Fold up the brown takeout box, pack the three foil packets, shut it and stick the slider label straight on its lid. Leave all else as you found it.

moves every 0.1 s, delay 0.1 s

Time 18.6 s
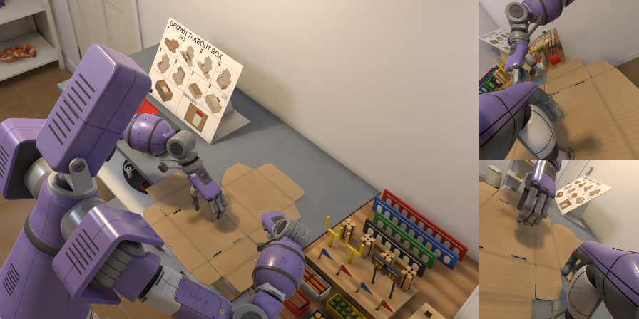C544 R527810489496599515474485595026t516518606i516575608m506544574r490540566e506765392 L480809512498599490423505563053t515487624i521420626m504419625r488419622e394757558

R500513504502496501500 L499517500
R499514502501498500500 L500513501
R500508501 L499512501
Lt499499501
hold
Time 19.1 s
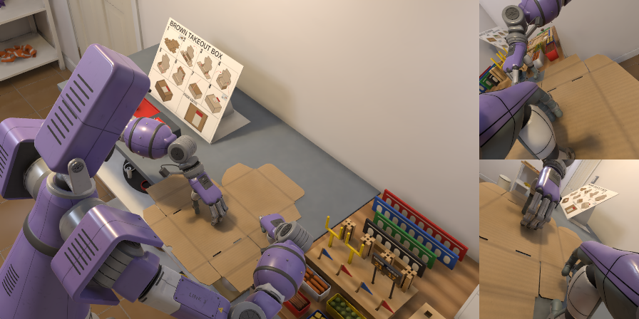C544 R526814490495598517468482593026t516518606i516575608m506544574r490540566e505768396 L481812512498600491423504563053t516488624i521420626m504419625r488419622e395759557

hold
Lt498498501
hold
R502500501
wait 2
Lt497498501
hold
R501501502
R501504503
R501507504
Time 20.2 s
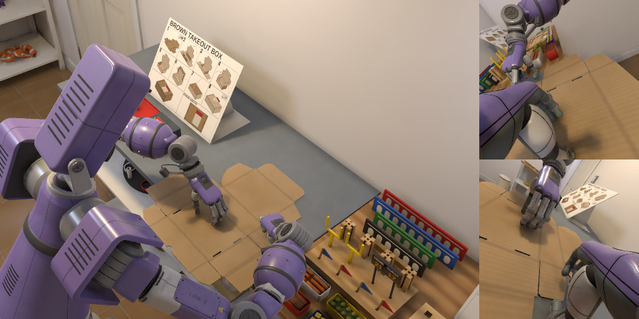C544 R527814490495598517469482593026t516518606i516575608m506544574r490540566e505768396 L481812512497600491423503563053t516487625i521420626m504419625r488419622e396758557

R499507505
R498505505 Lt497498500
R497502506
R496500507e502498503
R497496506 Lt497498500
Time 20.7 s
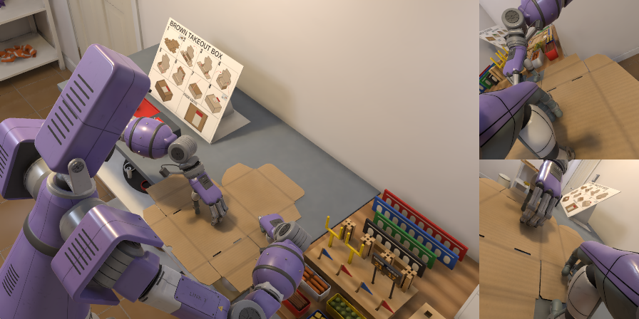C544 R526816492495598517469482593026t516518606i516575608m506544574r490540566e505769398 L481812512497600491423503563053t515487625i521420626m504419625r488419622e396758557

R497490505
R497486505500500501500t502503499 L498512501t497497500
R497486506
R496486507
R495487507t502504498 Lt497496500
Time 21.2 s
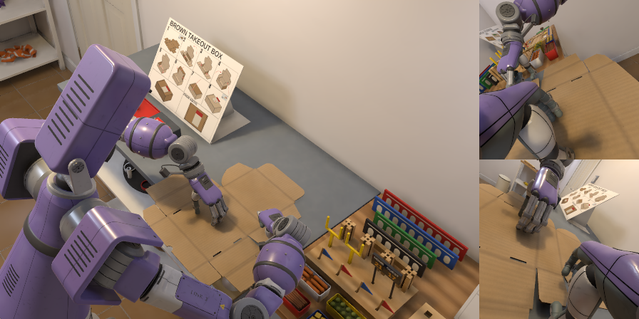C544 R525812493495598517469483593028t515516607i516575608m506544574r490540566e506767398 L481812511497600492423503563053t515488624i521420626m504419625r488419622e396758557

R500492501
R505500495t502504498
R509513491t501502499
R508522492t500499501
R504521496t499498501
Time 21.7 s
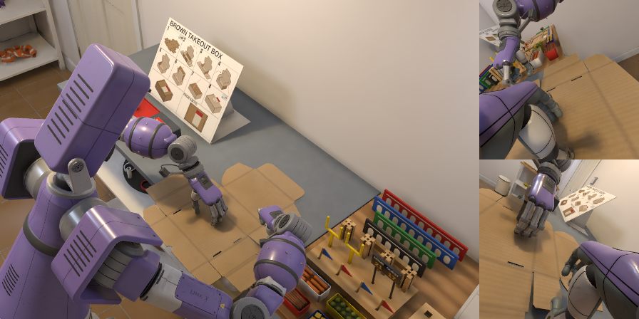C544 R526810492494598517469482593024t517521605i516575608m506544574r490540566e506766397 L480812512497600491422503563052t515487624i521420626m504419625r488419622e395758557

R500513501t499498501
R497503506
R495496509501500500500
R495487509504500501500
R495481508506500502500
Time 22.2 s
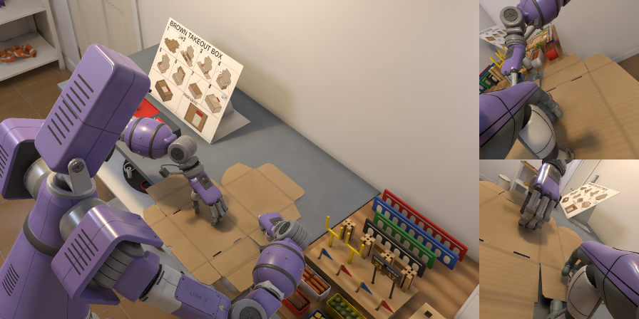C544 R525815493495598517469482593026t516518606i516575608m506544574r490540566e505769398 L480812512497600491422503563053t515487624i521420626m504419625r488419622e396758557

R493479510507500503500
R490480513508500504500
R486484518509500504500
R482489523509500504500t501502500e498506505 Lt497495501
R480496526507500503500 Lt498495501
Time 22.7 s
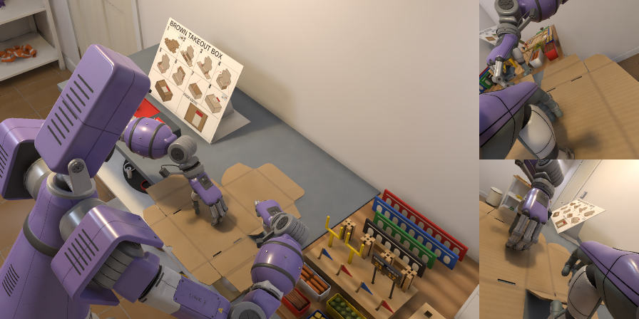C544 R520803499490594532470467589026t516518606i516575608m506544574r490540566e505770398 L480812511497600491422503563053t515487624i521420626m504419625r488419622e396759557

R482500525
R488502516
R496501507501500500500
hold
Lt497496500
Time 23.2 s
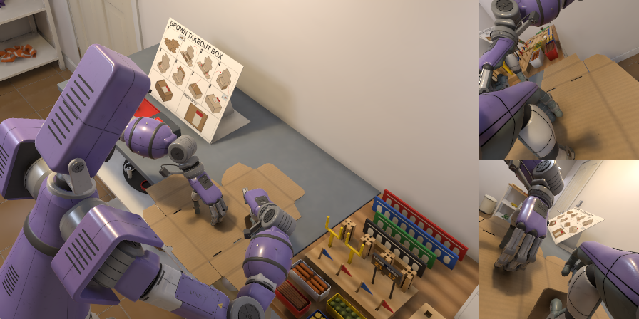C544 R513803508488592537471462587026t516519607i516575608m506544574r490540566e504772401 L480812512497600492422503563052t515487625i521420626m504419625r488419622e396759557

hold
Lt497496499
hold
R501502501
hold
R501502501t500500499 Lt498496500
hold
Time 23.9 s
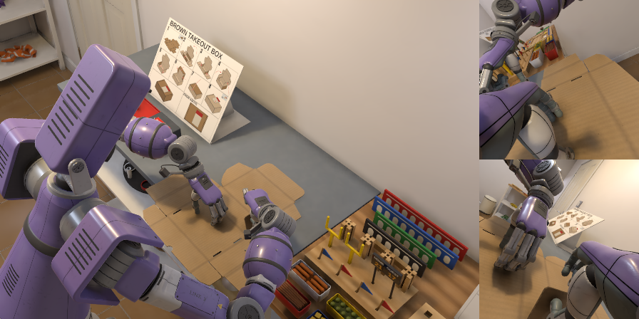C544 R514803508488592537471461587025t516519607i516575608m506544574r490540566e504772401 L480812512497600491423503563053t515487624i521420626m504419625r488419622e396759557

hold
R493506510498500500500t501500500
R486512518496500499500
R486516520494500498500
R489518516493500497500 Lt498496501
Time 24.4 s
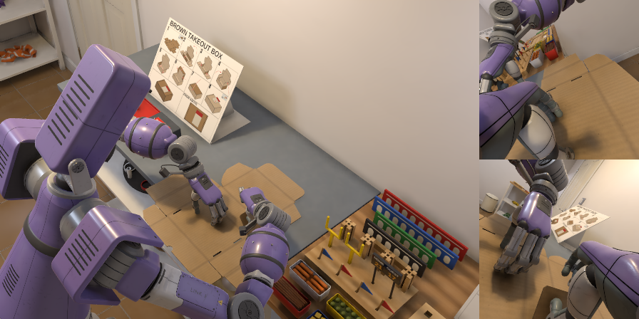C544 R510806512489594533470465589026t517519606i516575608m506544574r490540566e504773405 L480812512497600491423503563053t515487624i521420626m504420625r488419622e395759557

R494516511494500498500
R496513506496500499500
R499508503
R502502500501500500500
R505491496504500501500t500499501
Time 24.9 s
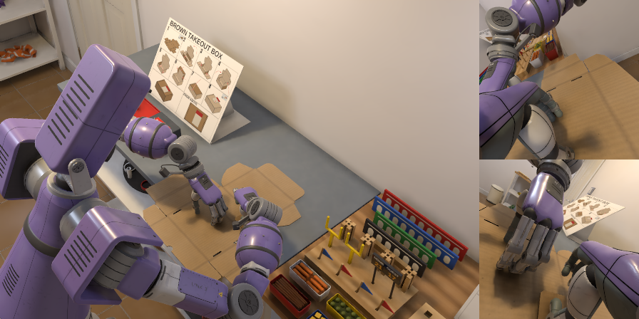C544 R507812516491596526469472591026t517519606i516575608m506544574r490540566e503774411 L480812512497600491422503563053t515487624i521420626m504420625r488419622e396759557

R509480491508500503500
R513475485509500504500 Lt497496500
R516474479509500503500t499500500
R511478470507499502500
R503484461504498502500e498490460
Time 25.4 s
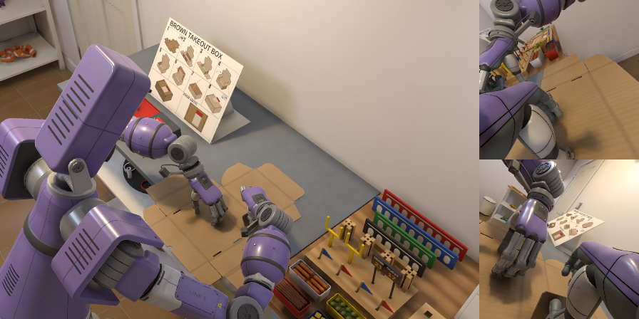C544 R512800506487591540470458586026t517518607i516575608m506544574r490540566e503772399 L480812512497600491422503563052t515487624i521420626m504420625r488419622e396759557

R492490456502497502500e496488455
R480496458501495501500e492488457
R466502468500492501500e490493466
R456505479500490501500e491497477
R451509488500490501500e492502486
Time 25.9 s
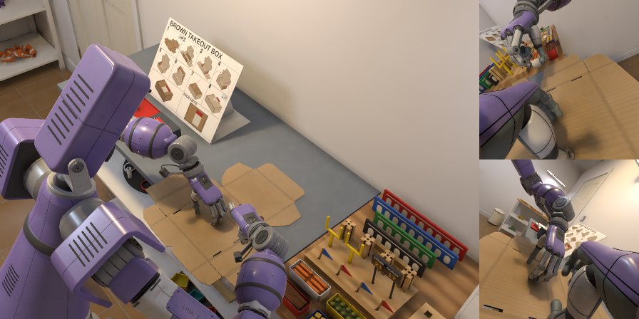C544 R501797488483590541464456582026t516518607i516575608m506544574r490540566e500767381 L480812512497600491422503563053t515487624i521420626m504420625r488419622e395758557

R449509491501489501500e492504490
R449509492501489501500e493505494
R449509491501489501500 Lt498496500
R449509491500489501500 L499512501
R449510492500490501500
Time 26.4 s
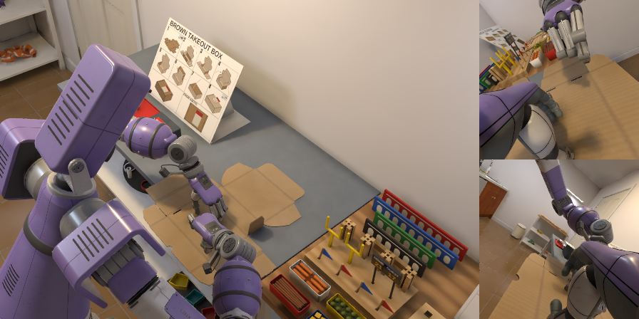C544 R473802483474589538449454573026t516518607i516575608m506544574r490540566e496769376 L480812512497600491422503563052t515487624i521420626m504420625r488419622e396759557

R454513493
R461517493501501501500
R477519496501509501500
R493519499500514501500
R500517500500515501500
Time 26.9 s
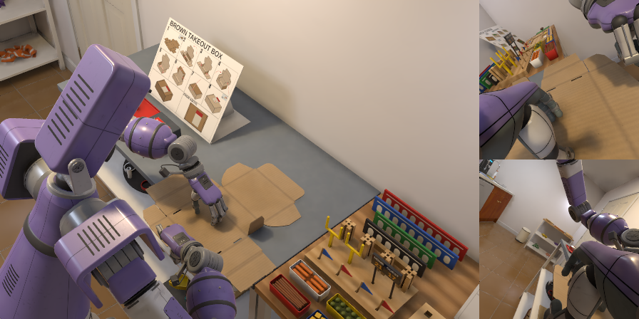C544 R454810480474588539451453573026t516518607i516575608m506544574r490540566e490774373 L480812512497600491423503563052t515487624i521420626m504420625r488419622e396759557

R501514500500512500500
R501508500500507500500 Lt497496501
hold
hold
hold
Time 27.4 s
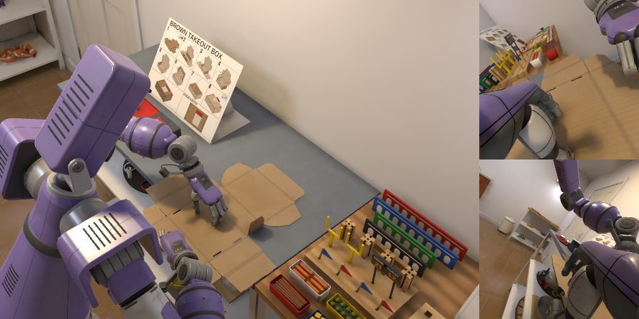C544 R454814480480588543462453580026t516518607i516575608m506544574r490540566e485775368 L480812512497600491422503563052t515487625i521420626m504420625r488419622e396759557

R504506503500504500500
R507510504500508500500
R508510506500508500500 Lt497496500
R510507507500506500500
R511499508500504500500
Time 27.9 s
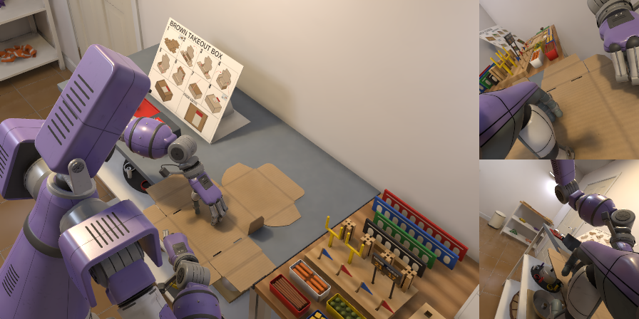C544 R457817481484588545470452583026t516518607i516575608m506544574r490540566e481778368 L480812512497600492422503563052t515487625i521420626m504420625r488419622e396759557

R510492508 Lt497496499
R509483508502500500500
R510476508503500501500
R513473510504500502500 Lt499497500
R517473514505499502500t497503499 Lt500497500
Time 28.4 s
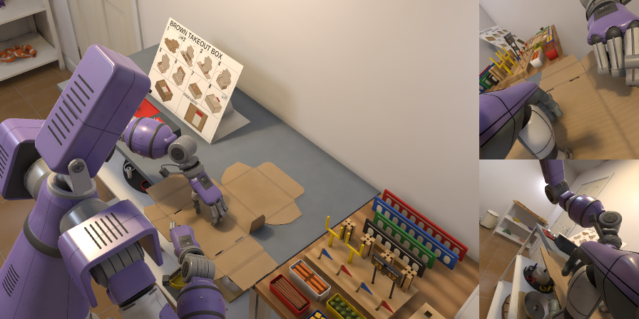C544 R461810485484587547473450582028t519517607i516575608m506544574r490540566e483778369 L481812512497600492423503563052t513486624i521420626m504420625r488419622e396759557

R522477519505498501500t496503499
R526484522503497500500t495503498 Lt501498501
R526494523499495499500t495503499 Lt502498501
R523501521495494498500
R518505518493495497500 Lt503499501
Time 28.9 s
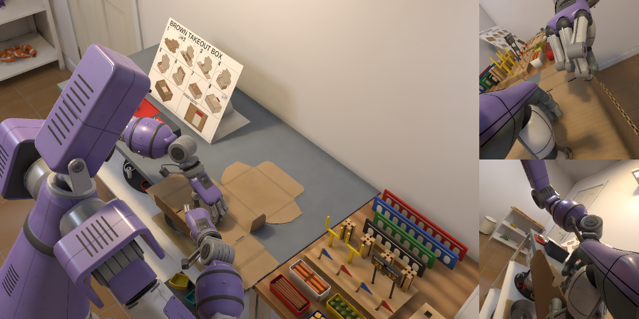C544 R472802494481585549469447579025t517519606i516575608m506544574r490540566e491776377 L481812512498600491423504563051t513485624i521420626m504420625r488419622e396759557

R514507514494496497500
R509505508496498498500t497501500 Lt503499501
R503501502499499499500 Lt504499501
R496497495504501501500t496501500
R489495488508503504500
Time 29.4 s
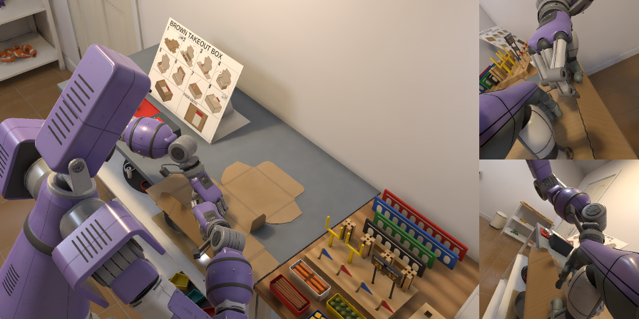C544 R476804497482589543465454581025t516520606i516575608m506544574r490540566e495777385 L481812512498600492423504563051t514486624i521420626m504420625r488419622e396759557

R479499480512504505500t497500500 Lt504500502
R475504472514505505500t499499500
R490507464512505505500t500498500e468493455 Lt504500501
R510508459509504504500t502498500e461495457
R525507457506502502500t503499500e461496464 Lt505501500
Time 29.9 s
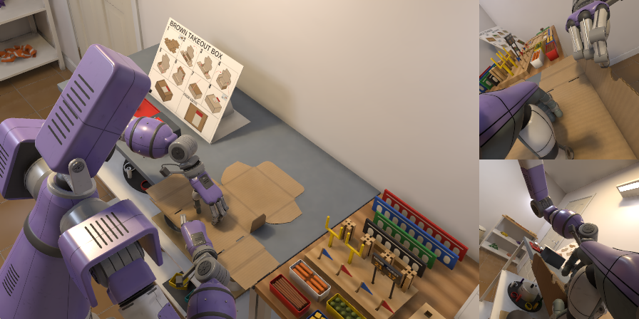C544 R469804484480576561476435572025t514519606i516575608m506544574r490540566e484774367 L481812512498600492423504564051t514486625i521420626m504420625r488419622e396759557

R531504459505502501500e467495473
R530502465504501501500e475495481
R524502473503501501500e483497489 L497512499498500499500
R514501484502501501500e491499494 Lt505501501
hold
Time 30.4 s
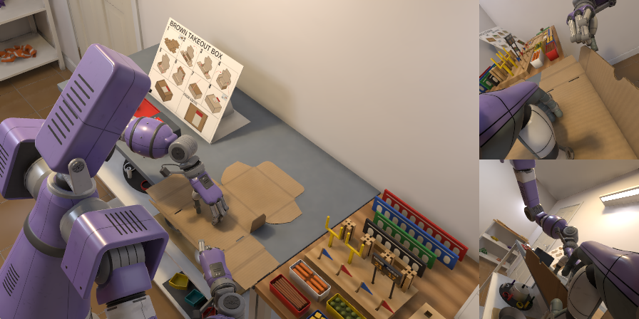C544 R482805465480571568479429568026t516519606i516575608m506544574r490540566e468772354 L481812512498600492423504564052t514486624i521420626m504420625r488419622e396758557

R501500500
R501500501
R502500502500499500500 Lt505501500
R510497506500498500500
R520493511500496500500
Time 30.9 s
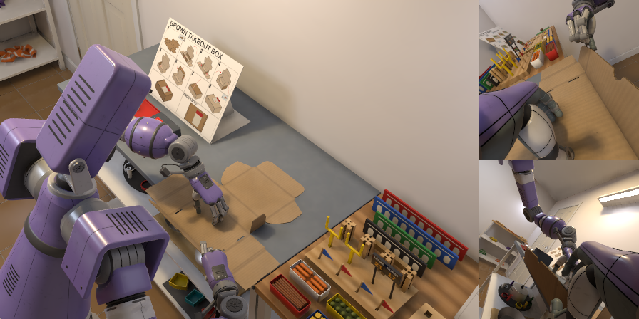C544 R484805466479570568479429567026t516519606i516575608m506544574r490540566e469773355 L481812512498600492423504564052t515486624i521420626m504420625r488419622e396759557

R524493516500495500500 Lt506501501
R524494520500495500500
R519496524499494500500
R513498528499493500500e523509530 Lt506501501
R503500529500493500500e518509529
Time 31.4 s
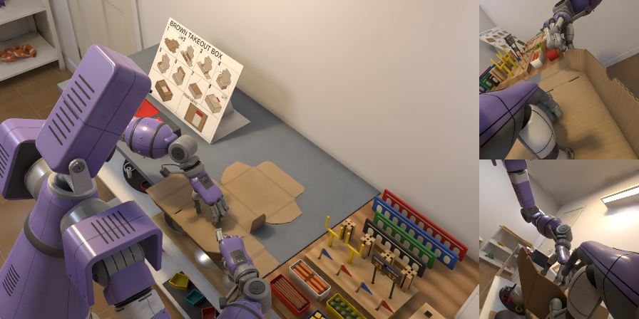C544 R494802476472571565472429565026t517518606i516575608m506544574r490540566e482777368 L481812512498600492423504564052t515486624i521420626m504420625r488419622e396759557

R493500529500493500500t500500501
R485501525500493500500
R479500521500492500500
R475500515500492500500t499500500
R473500510500492500500 Lt505502501
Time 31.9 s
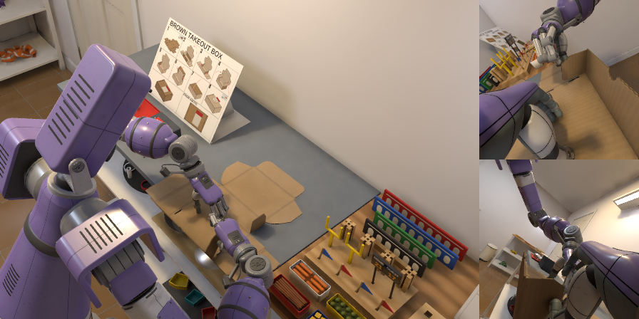C544 R486802488463571560463429560026t517518607i516575608m506544574r490540566e486782380 L481812512498600492423504564052t515486624i521420626m504420625r488419622e396759557

R474501504500492500500
R477500499500493500500
R480500497500494500500
R486500497500496500500
R502499499499500500500e503496498
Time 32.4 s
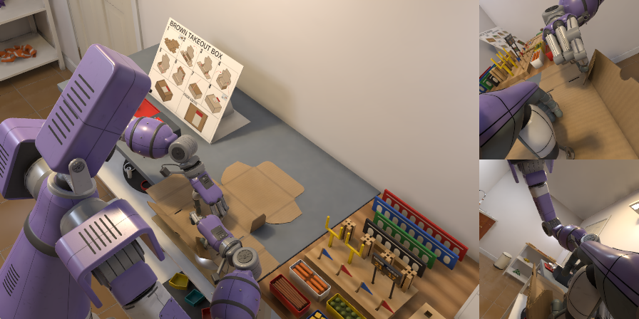C544 R474802488457571556456430556026t516518607i516575608m506544574r490540566e486783381 L481812512498600492423504564052t515487625i521420626m504420625r488419622e396759557

R519498502499504500500e507494499
R531497504498507499500
R534497504497507498500t501500500
R537498500493506495500 Lt506502500
R540499496489506493500
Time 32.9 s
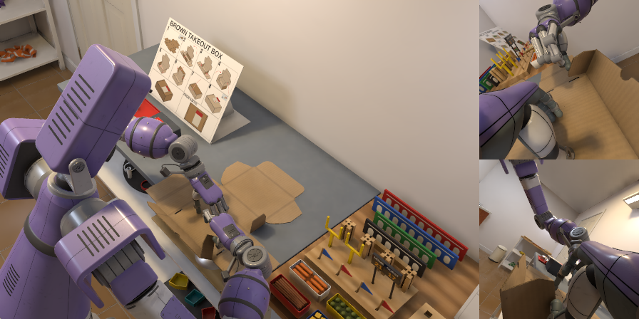C544 R486801489463574556459433562026t516518607i516575608m506544574r490540566e489781381 L481812512498600492423504564052t515487625i521420626m504420625r488419622e396759557

R541500491486505491500
R539502485486504492500
R530504473490502494500
R521507460493501495500e501478474
R514509453495499497500e496477468 Lt505502501
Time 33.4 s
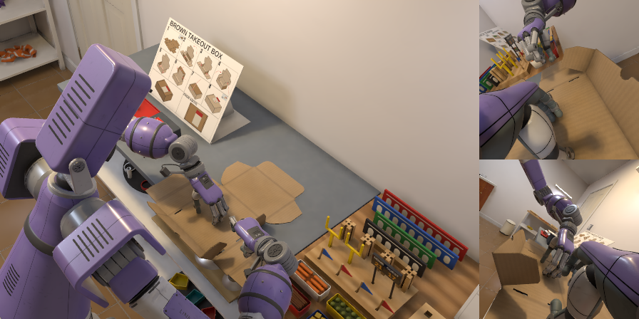C544 R505802479477588541457453577026t517518607i516575608m506544574r490540566e497770379 L481812512498600492423504564052t515487624i521420626m504420625r488419622e396759557

R512509452497498498500e493477469
R510512454498498499500
R509515459497499499500
R506522475 Lt506501501
R503525490 L496512499
